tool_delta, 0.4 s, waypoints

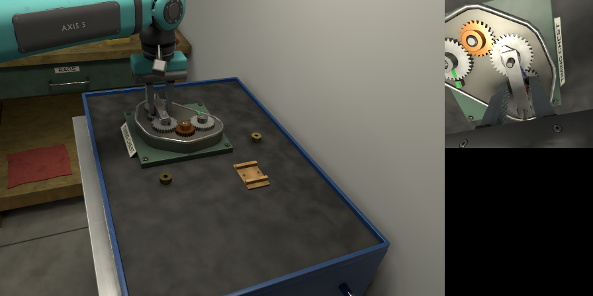R -106 430 721, 0 100 0, -93 0 -37, 30. Camera 1467, 5 60 80, 100 -8 0

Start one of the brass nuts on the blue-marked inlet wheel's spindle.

R526504466500500470500
